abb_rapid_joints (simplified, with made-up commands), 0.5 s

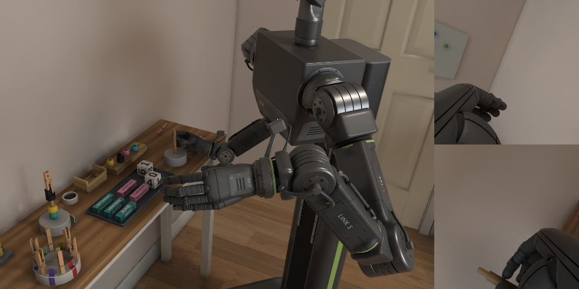R joints -41 14 11 90 36 52 89, 287 -406 100, 93 24 28, 25 -97 1, 1, tips 15 28 91, 15 47 92, 6 36 61, -8 34 54, -18 33 49. L joints -5 45 42 130 74 -61 62, 451 348 450, 54 -76 -37, -84 -51 -17, 81, tips 13 10 103, 18 -89 104, 3 -89 105, -11 -90 102, -24 -88 86. Torso joints 799. Base. Camera 614 921 853, -30 -81 -49, -95 32 5
T_ROB_R: MoveAbsJ [-41.3,14.5,11.2,90.1,35.6,51.6,89.2], v10, fine, tool0;
T_ROB_R: g_MoveTo 1.2;
T_ROB_R: Set_thumb [15.3,27.9,90.9];
T_ROB_R: Set_index [15.5,47.2,92.2];
T_ROB_R: Set_middle [5.6,36.1,60.9];
T_ROB_R: Set_ring [-7.9,34.2,53.9];
T_ROB_R: Set_little [-17.9,33.1,48.5];
T_ROB_L: MoveAbsJ [-4.9,44.9,41.5,130.3,74.4,-61.3,61.9], v10, fine, tool0;
T_ROB_L: g_MoveTo 80.6;
T_ROB_L: Set_thumb [12.6,10.3,103.3];
T_ROB_L: Set_index [17.8,-89.0,104.3];
T_ROB_L: Set_middle [3.3,-89.5,105.3];
T_ROB_L: Set_ring [-10.6,-90.1,102.1];
T_ROB_L: Set_little [-23.6,-87.9,85.7];
Set_torso [798.9];
Set_base [0.0,0.0,0.0];

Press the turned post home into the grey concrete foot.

T_ROB_R: MoveAbsJ [-41.3,14.5,11.2,90.1,35.6,51.5,89.2], v10, fine, tool0;
T_ROB_R: g_MoveTo 15.0;
T_ROB_R: Set_thumb [13.6,19.7,90.9];
T_ROB_R: Set_index [14.5,58.6,91.1];
T_ROB_R: Set_middle [5.6,36.1,61.9];
T_ROB_R: Set_ring [-7.9,34.2,55.8];
T_ROB_R: Set_little [-18.0,33.0,50.2];
Set_base [-0.1,-0.3,0.0];
